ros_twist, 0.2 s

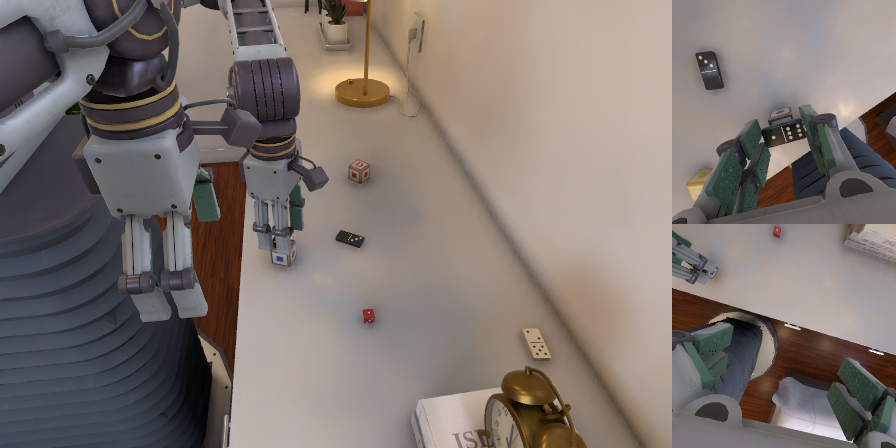R 381 -256 223, 1 1 -100, 0 -100 -1, 112. L 461 -41 66, -1 0 -100, -39 -92 0, 47. Camera 487 -552 510, 9 75 -65, 99 -12 0

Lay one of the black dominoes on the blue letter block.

right_twist: {linear: {x: 0.000, y: 0.000, z: 0.000}, angular: {x: 0.00, y: 0.00, z: 0.00}}
right_gripper: {position: 0.112}
left_twist: {linear: {x: -0.001, y: -0.001, z: -0.042}, angular: {x: 0.00, y: 0.00, z: 0.00}}
left_gripper: {position: 0.037}
